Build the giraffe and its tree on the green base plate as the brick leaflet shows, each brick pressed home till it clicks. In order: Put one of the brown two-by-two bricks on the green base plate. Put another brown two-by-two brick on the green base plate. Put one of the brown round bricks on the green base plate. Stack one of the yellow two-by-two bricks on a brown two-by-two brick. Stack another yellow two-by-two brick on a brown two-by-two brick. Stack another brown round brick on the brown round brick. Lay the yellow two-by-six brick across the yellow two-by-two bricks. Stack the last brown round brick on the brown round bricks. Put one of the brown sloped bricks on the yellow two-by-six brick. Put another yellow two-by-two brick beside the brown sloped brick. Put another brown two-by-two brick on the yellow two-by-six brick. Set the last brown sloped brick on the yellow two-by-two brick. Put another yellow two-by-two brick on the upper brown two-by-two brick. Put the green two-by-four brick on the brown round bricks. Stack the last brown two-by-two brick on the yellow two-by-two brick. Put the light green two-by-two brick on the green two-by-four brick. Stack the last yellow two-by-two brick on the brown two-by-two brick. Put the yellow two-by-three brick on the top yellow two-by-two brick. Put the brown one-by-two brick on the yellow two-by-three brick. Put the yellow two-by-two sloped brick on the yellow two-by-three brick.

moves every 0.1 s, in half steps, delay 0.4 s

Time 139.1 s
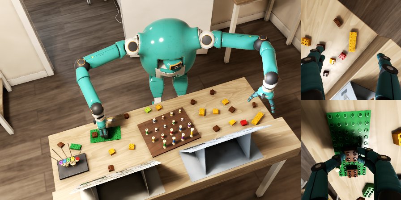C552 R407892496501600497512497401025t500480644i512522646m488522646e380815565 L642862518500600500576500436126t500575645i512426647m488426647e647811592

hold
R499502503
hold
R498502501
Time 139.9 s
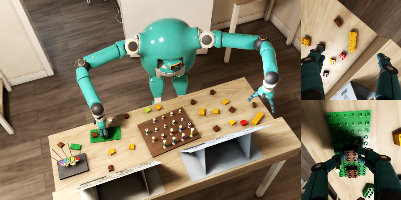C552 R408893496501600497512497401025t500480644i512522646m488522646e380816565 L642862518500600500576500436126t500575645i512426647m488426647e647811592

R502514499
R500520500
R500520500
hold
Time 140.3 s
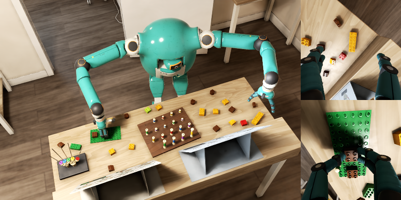C552 R407893496501600497512497401025t500480644i512522646m488522646e380815565 L642862518500600500576500436126t500575645i512426647m488426647e647811592

hold
R500508500t500515494i500488496m500488496
R500500500t500501500i500499500m500499500
Rt500498500i500501500m500501500
Rt500497500i500502500m500502500
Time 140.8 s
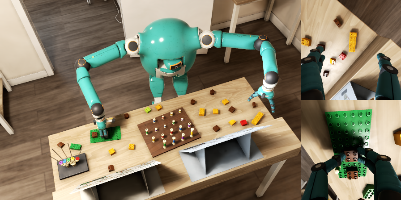C552 R407894496501600497512497401025t500480644i512522646m488522646e380815565 L642862518500600500576500436126t500575645i512426647m488426647e647811592

Rt500497500i500503500m500503500
Rt500494500i500506500m500506500
Rt500493501m500506500
Rm500504500
R503496501
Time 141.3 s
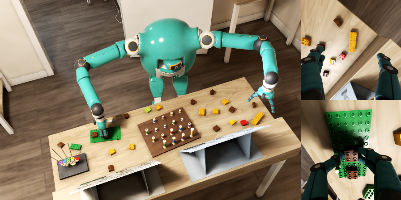C552 R407894496501600497512497401030t500477644i512524646m488524646e380815565 L642862518500600500576500436126t500575645i512426647m488426647e647811592

R507482502t500498501m500501501
R515464505t500495501i500504501m500504501
R535450515500504500500i500504500
R556444525502508499500
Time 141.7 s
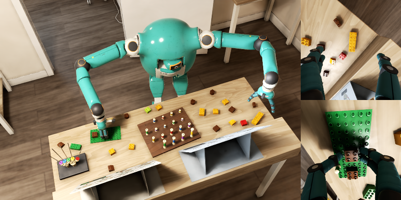C552 R407894496501600497512497401042t500471645i512529646m488530646e380815565 L642862518500600500576500436126t500575645i512426647m488426647e647811592

R575446531502510499500i500502500
R584452534501510502500
R591458536501510502500
R594462537502512499500
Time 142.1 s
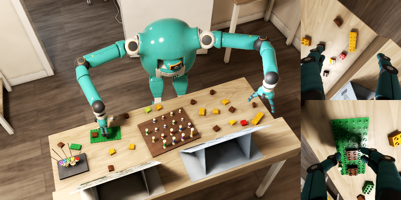C552 R411887497501600497511497401049t500466646i512532647m488533647e380812566 L642862518500600500576500436126t500575645i512426647m488426647e647811592

R594468539502512499500e520498467
R595470541502510499500e525504462
R597474540502510499500e534512452
R597478540502512499500
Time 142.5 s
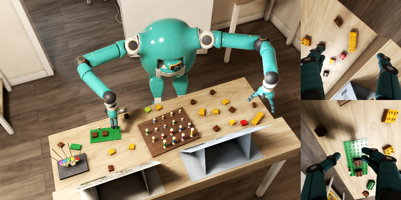C552 R429876504500600497504497400052t500465646i512534647m488534647e381810564 L642862518500600500576500436126t500575645i512426647m488426647e647811592

R598478537500512500500
R599482539499512498500
R599484539501512497500
R597486540502512499500
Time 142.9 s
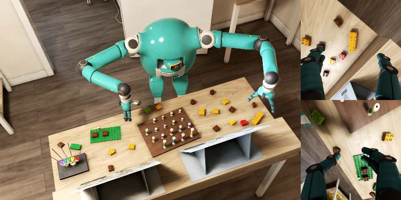C552 R449869513500600498496498400052t500465646i512534647m488534647e386812555 L642862518500600500576500436126t500575645i512426647m488426647e647811592

R599488539502512499500
R599490541502510499500
R599494541502510499500
R599496541500512500500e601498456
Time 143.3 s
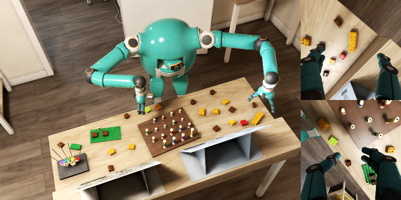C552 R471865521500600498487498401052t500465646i512534647m488534647e398815542 L642862518500600500576500436126t500575645i512426647m488426647e647811592

R601498540500512500500e604480463
R601500540501512497500e601472473
R599506541501510497500e603484480
R598512542502510499500
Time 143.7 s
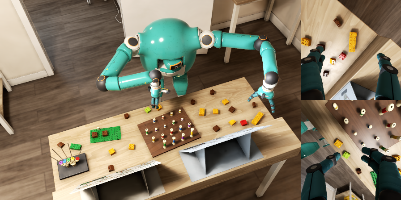C552 R492863530500600499479499402052t500465646i512534647m488534647e418818529 L642862518500600500576500436126t500575645i512426647m488426647e647811592

R598516542500512500500
R597522540499512498500
R594536539499512498500
R585546536501510497500
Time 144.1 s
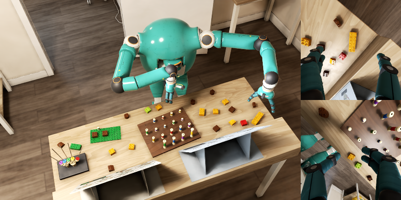C552 R513863539500600499471499404052t500465646i512534647m488534647e441814523 L642862518500600500576500436126t500575645i512426647m488426647e647811592

R568556529501510497500
R549562519499508498500
R527556510499506498500
R510542505
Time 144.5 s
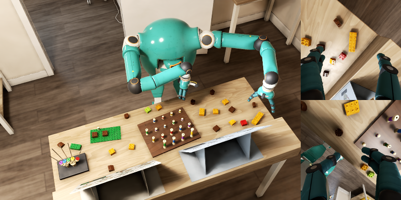C552 R534869547499600499462499407052t500465646i512534647m488534647e464816523 L642862518500600500576500436126t500575645i512426647m488426647e647811592

R503522501
R500508500500500500500
hold
R500500500
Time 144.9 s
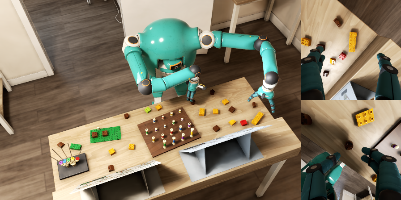C552 R545881552500600500457500410052t500465646i512534647m488534647e475823526 L642862518500600500576500436126t500575645i512426647m488426647e647811592

R500502500t500501500m500499500
R503520503t500505499i500497499m500496499
R505540509t500504500i500497500m500496500
R505546507t500504500i500495500m500496500
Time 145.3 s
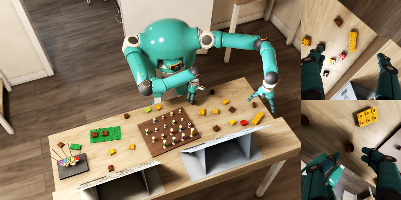C552 R546884552500600500457500410052t500465646i512534647m488534647e475825526 L642862518500600500576500436126t500575645i512426647m488426647e647811592

R503540503t500504499i500497500m500497500
R500528500t500515496i500489498m500489498
R499516498t500501500i500498500m500499500
R499508498t500510497i500491498m500491498
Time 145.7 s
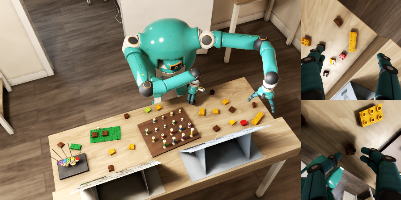C552 R546888553500600500457500410047t500468645i512532646m488531646e476828527 L642862518500600500576500436126t500575645i512426647m488426647e647811592

Rt500496502i500501501m500501501
hold
Rt500496502m500499501
Rm500496501
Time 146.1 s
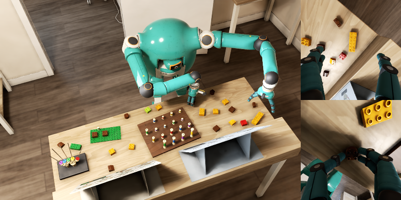C552 R547894553500600500457500410032t500476644i512525646m488525646e476832528 L642862518500600500576500436126t500575645i512426647m488426647e647811592

Rm500495500
Rm500495500
Rt500507498i500495499m500496498
Rt500520493i500485496m500487495
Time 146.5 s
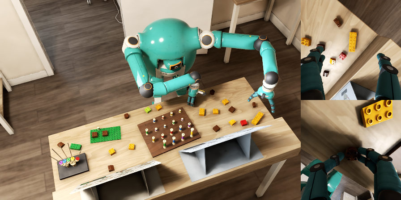C552 R547895553500600500457500410033t500475645i512525646m488523647e476832528 L642862518500600500576500436126t500575645i512426647m488426647e647811592

Rt500504500i500496500m500498500
Rt500500501i500500501m500499500
Rt500511496i500491497m500490497
Rt500525489i500481493m500481492
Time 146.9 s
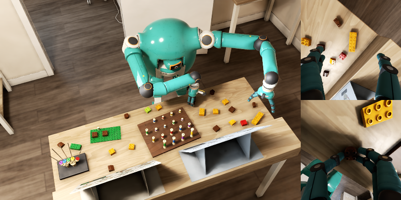C552 R547895553500600500457500410027t500477645i512524646m488518646e476832528 L642862518500600500576500436126t500575645i512426647m488426647e647811592

Rt500529485i500478491m500477490
Rt500527487i500479492m500479491
Ri500478492m500479491
hold
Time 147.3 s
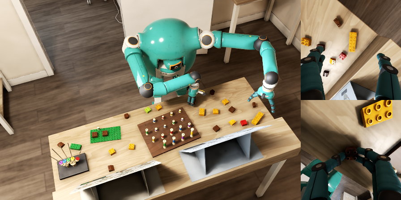C552 R547895553500600500457500410025t500479645i512522646m488518646e476832528 L642862518500600500576500436126t500575645i512426647m488426647e647811592

Rt500525488
R500496500e502490499
R498478501
R495456498i500479492m500480492
R485432495500496500500
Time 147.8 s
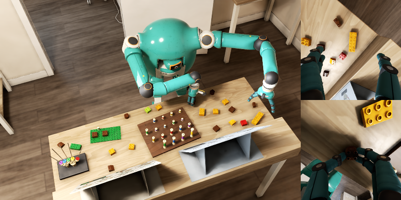C552 R547895553500600500457500410021t500481644i512521646m488517646e476832528 L642862518500600500576500436126t500575645i512426647m488426647e647811592

R473414488500492500500
R455412480500488500500
R439418473500488500500
R427428467500488500500
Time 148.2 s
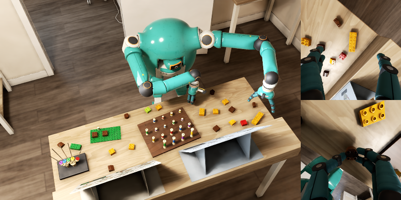C552 R546888553500600500457500410021t500481644i512521646m488517646e476828527 L642862518500600500576500436126t500575645i512426647m488426647e647811592

R416440462501486502500e413460488
R409454458499486503500
R406464457499488503500
R404474456501488502500
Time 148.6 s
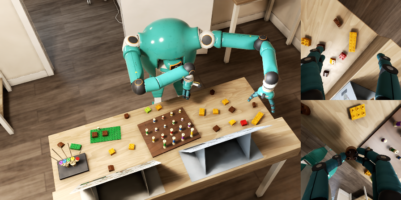C552 R537872549501600499463500407021t500481644i512521646m488517646e466819523 L642862518500600500576500436126t500575645i512426647m488426647e647811592

R402480456501488502500
R399486455500488500500
R399492455500488500500
R399498455499488503500
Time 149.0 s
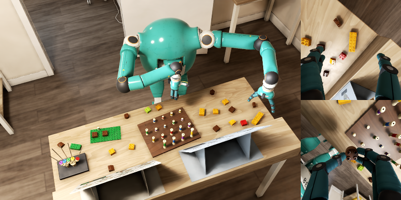C552 R515860539500600499474499404021t500481644i512521646m488517646e446812522 L642862518500600500576500436126t500575645i512426647m488426647e647811592

R399504455499488503500
R399508455499486503500
R399510455500486500500
R401514454500488500500e425492558
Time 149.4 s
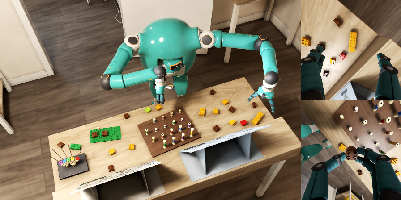C552 R494858530501600499483499402021t500481644i512521646m488517646e422811528 L642862518500600500576500436126t500575645i512426647m488426647e647811592

R402520456498488501500e434488559
R402524456498488501500e442490559
R402526456498488501500
R404532458498488501500
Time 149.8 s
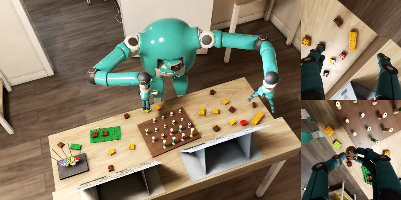C552 R472859520501600499492499400021t500481644i512521646m488517646e402811539 L642862518500600500576500436126t500575645i512426647m488426647e647811592

R407538459500486500500
R409546458501486502500
R414552461498488501500
R424558465498488501500
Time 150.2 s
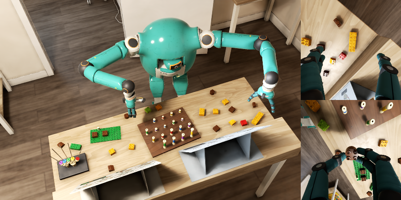C552 R454864512501600498500498400021t500481644i512521646m488517646e389809552 L642862518500600500576500436126t500575645i512426647m488426647e647811592

R434560470498488501500
R452560479498492501500
R469554485498494501500
R484544491t500524489
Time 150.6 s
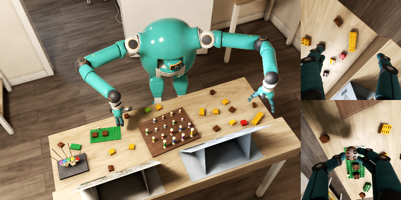C552 R434874503501600498509498400021t500481644i512521646m488517646e383810560 L642862518500600500576500436126t500575645i512426647m488426647e647811592

R493532498
R497518499
R500506500
hold
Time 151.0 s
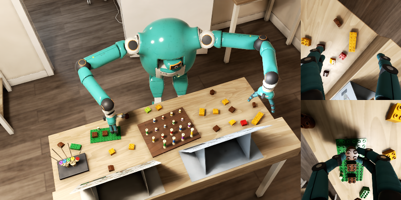C552 R422888498501600497517497401021t500481644i512521646m488517646e382814562 L642862518500600500576500436126t500575645i512426647m488426647e647811592

hold
R500502500500496500500e500494500
R503506501500494500500e501494497
R503508501500496500500
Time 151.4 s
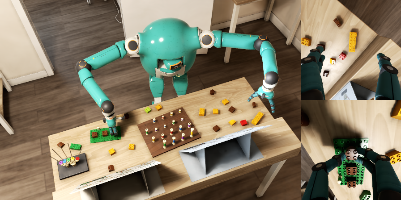C552 R422891498501600497517497401021t500481644i512521646m488517646e382815561 L642862518500600500576500436126t500575645i512426647m488426647e647811592

R500508500
R498512501
R500514500
R500516500
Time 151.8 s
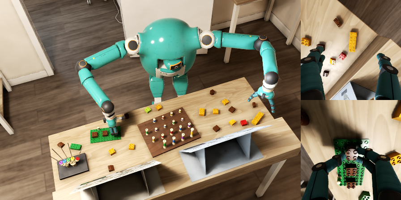C552 R422892498501600497519497402021t500481644i512521646m488517646e382815561 L642862518500600500576500436126t500575645i512426647m488426647e647811592

R500522500
hold
hold
R500508500t500513495i500489497m500489496
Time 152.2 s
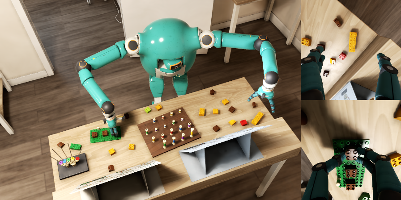C552 R422893498501600497520497402021t500481644i512521646m488517646e382815561 L642862518500600500576500436126t500575645i512426647m488426647e647811592

R500502500t500499500i500499500m500499500
R500500500t500499500i500501500m500501500
Rt500498500i500503500m500503500
Rt500498500i500504500m500504500
Rt500492500i500508500m500511500
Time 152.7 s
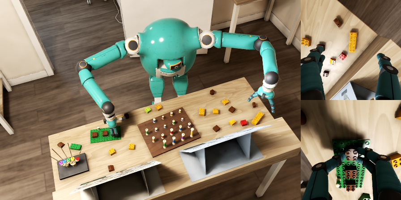C552 R422894498501600497520497402022t500480644i512521646m488517646e382816561 L642862518500600500576500436126t500575645i512426647m488426647e647811592

Rt500490500i500508500m500513500
Rt500489501i500504501m500509501
Rt500495501
R502498499t500499501
R505486496
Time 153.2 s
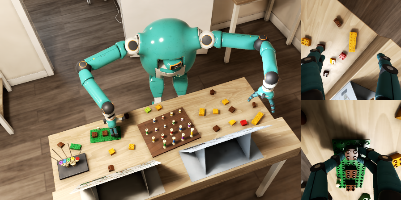C552 R422894498501600497520497402031t500476644i512526646m488522646e382816561 L642862518500600500576500436126t500575645i512426647m488426647e647811592

R511472490t500497501i500504500m500503500
R526462478500506500500t500497500
R544460463502514499500
R558466448502520499500
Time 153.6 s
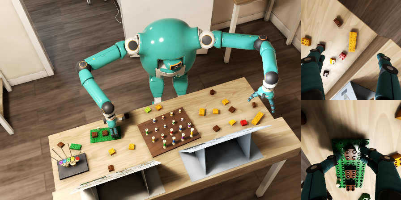C552 R422894498501600497520497402046t500467645i512530647m488531647e382816561 L642862518500600500576500436126t500575645i512426647m488426647e647811592

R568474440503524501500
R572482439503526501500
R570490439503526501500
R562500446502522499500
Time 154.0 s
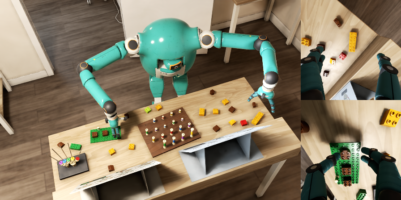C552 R428886493501600497515497401051t500465646i512533647m488533647e385816556 L642862518500600500576500436126t500575645i512426647m488426647e647811592

R550508457502518499500
R534514471500512500500
R519516483
hold
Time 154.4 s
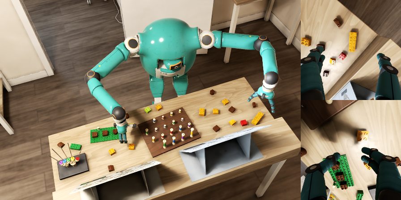C552 R442882480500600499496499400052t500465646i512534647m488534647e399820542 L642862518500600500576500436126t500575645i512426647m488426647e647811592

R501504497
hold
hold
R495520498500496500500m500499500e502502499
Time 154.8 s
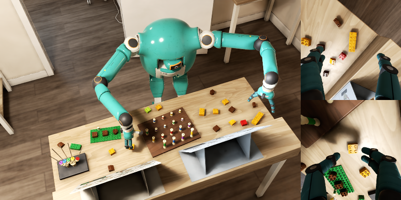C552 R450884473500600500487500401052t500465646i512534647m488534647e408823535 L642862518500600500576500436126t500575645i512426647m488426647e647811592

R492540494500494500500t500506499i500496499m500495499e504510499
R494546496t500503500i500496500m500496500
R497540499t500505500i500495500m500495500
R500526500t500504500i500496500m500495500
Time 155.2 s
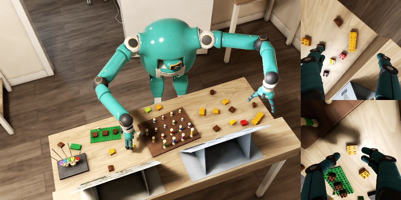C552 R450885472500600500488500401052t500465646i512534647m488534647e408824535 L642862518500600500576500436126t500575645i512426647m488426647e647811592

R500516500t500505500i500495500
R500508500t500506499i500495499m500495499
Rt500513497i500490498m500490498
Rt500503500i500498500m500498500
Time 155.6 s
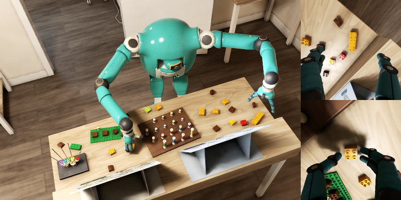C552 R449894472500600500490500400043t500469645i512530646m488529647e409827535 L642862518500600500576500436126t500575645i512426647m488426647e647811592

Rt500507498i500494499m500494499
Rt500517494i500486496m500486496
Rt500529486i500477491m500477491
Rm500477491
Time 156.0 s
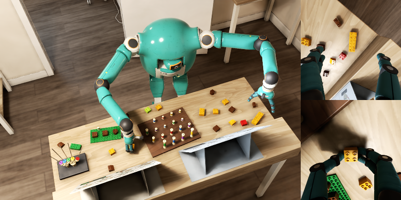C552 R449896472500600500490500401031t500476644i512524646m488524646e409828535 L642862518500600500576500436126t500575645i512426647m488426647e647811592

Rt500529486i500476491m500476490
hold
Rt500528487
hold
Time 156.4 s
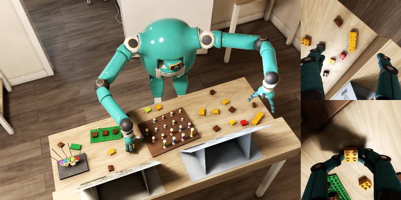C552 R449896472500600500490500401026t500479644i512522645m488522646e409828535 L642862518500600500576500436126t500575645i512426647m488426647e647811592

hold
R491484503
R477470508500498500500
R455460516500496500500
R433460526500492500500
R413464531500488500500
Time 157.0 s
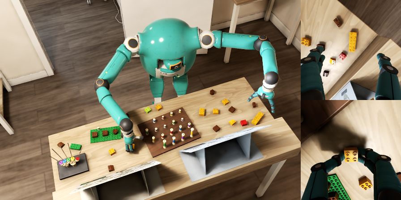C552 R449896472500600500490500401025t500479644i512522646m488522646e409828535 L642862518500600500576500436126t500575645i512426647m488426647e647811592

R406470533500488500500
R403476537500488500500
R401480537500486500500e446464557
R401486537500486500500
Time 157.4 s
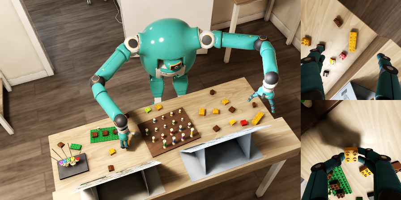C552 R440888475500600500493500400025t500479644i512522646m488522646e401823540 L642862518500600500576500436126t500575645i512426647m488426647e647811592

R400490535500488500500
R406500533500490500500
R415502530498490501500
R433512526500492500500
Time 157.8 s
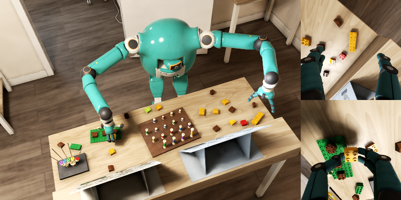C552 R422883482500600499501499400025t500479644i512522646m488522646e389817552 L642862518500600500576500436126t500575645i512426647m488426647e647811592

R447518519500494500500
R468520511
R483518506
R492512503
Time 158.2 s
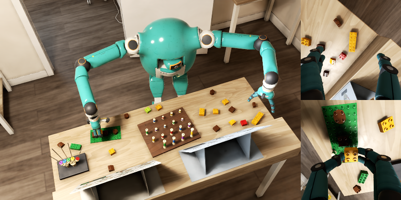C552 R399882490500600498511498401025t500479644i512522646m488522646e381811563 L642862518500600500576500436126t500575645i512426647m488426647e647811592

hold
hold
hold
R503506501498498501500
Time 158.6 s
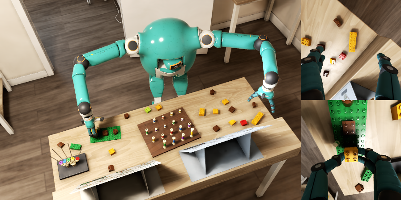C552 R392886493500600498514498401025t500479644i512522646m488522646e379811567 L642862518500600500576500436126t500575645i512426647m488426647e647811592

R501510502
R499510503
R498510501501500502500
R500514500
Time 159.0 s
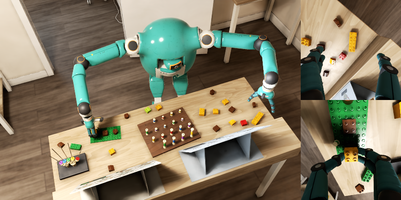C552 R391887494500600498514498401025t500479644i512522646m488522646e379811567 L642862518500600500576500436126t500575645i512426647m488426647e647811592

R500514500
R500518500
R500522500
R500520500
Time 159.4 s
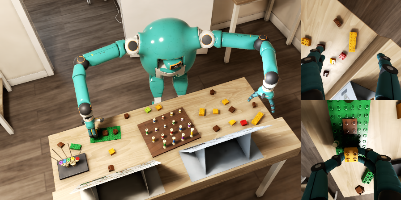C552 R391889494499600498515498401025t500479644i512522646m488522646e379812567 L642862518500600500576500436126t500575645i512426647m488426647e647811592

hold
hold
R500508500t500514495i500488496m500487496
R500502500t500501500i500499500m500499500
